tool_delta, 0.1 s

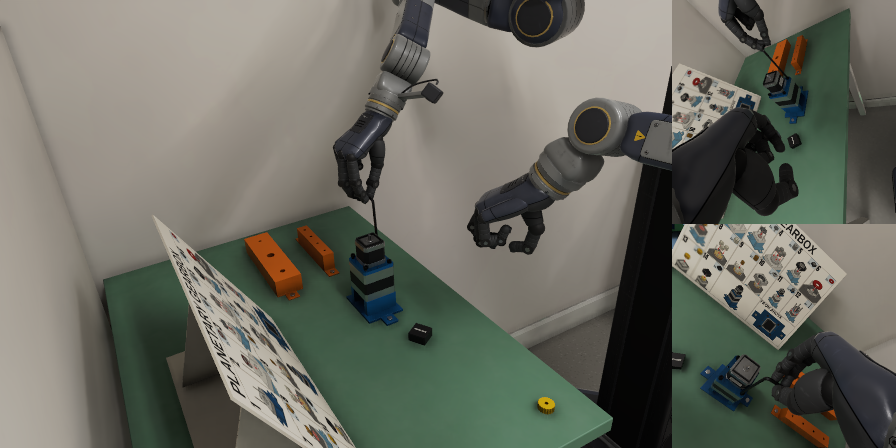R 17 401 854, 2 100 -5, -84 -1 -54, 0, tips 15 40 124, 24 55 125, 7 55 125, -10 42 58, -22 41 53. L 210 435 682, 0 100 0, 88 0 -48, 7, tips 17 -32 106, 18 -63 108, 7 -43 74, -10 -40 66, -21 -39 59. Base. Camera 607, -4 47 88, 100 9 0

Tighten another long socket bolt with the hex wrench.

R499500499500500500499t501508498i500497500m500496498r500500500l500500500 L500500500500500500501i500501500m500500500r500500500l500500499 B500500500
